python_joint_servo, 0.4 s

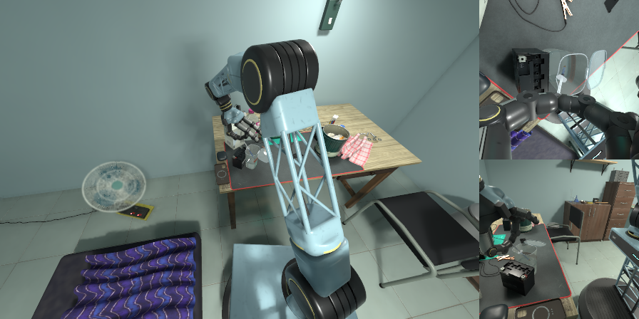R joints -27 35 -1 85 -17 83 146, 672 214 934, -19 -42 -88, -37 -80 47, 0, tips 0 -13 158, 30 107 170, 0 6 160, -30 107 170. Torso joints 346. Base. Head 2 48. Camera 19 206 1496, 67 2 -74, 3 -100 0
arm.servo_j([-0.472, 0.612, -0.016, 1.478, -0.292, 1.444, 2.556])
arm.gripper.move(0.000)
arm.move_thumb(0.000, -0.013, 0.158)
arm.move_index(0.030, 0.107, 0.170)
arm.move_middle(0.000, 0.006, 0.160)
arm.move_ring(-0.030, 0.107, 0.170)
torso.move(0.346)
base.move(0.000, 0.000, 0.000)
head.move(0.034, 0.839)

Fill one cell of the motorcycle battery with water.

arm.servo_j([-0.464, 0.590, -0.014, 1.492, -0.285, 1.435, 2.547])
arm.move_thumb(0.000, -0.011, 0.156)
arm.move_middle(0.000, 0.003, 0.159)
head.move(0.035, 0.839)
